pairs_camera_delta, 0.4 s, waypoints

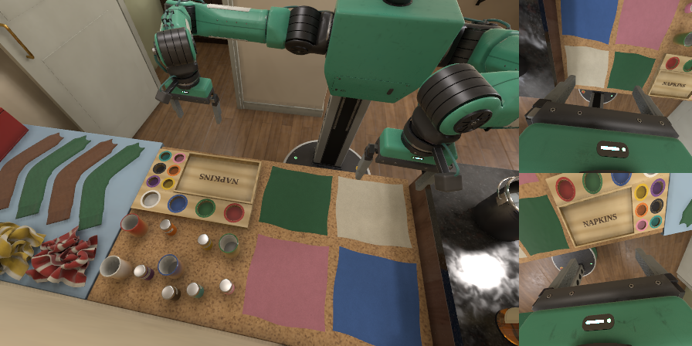R -178 -168 714, 3 53 85, -97 -18 15, 110. L 271 11 504, 3 53 85, -97 -18 15, 110. Base. Camera 817, -3 -53 -85

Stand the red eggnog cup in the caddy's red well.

R: position x=+0 y=+1 z=+0 rotation rx=+0.0 ry=-0.1 rz=+0.0 | L: position x=+0 y=+1 z=+0 rotation rx=+0.0 ry=-0.1 rz=+0.0 | base forward=+60 left=-94 turn_left=+1.6
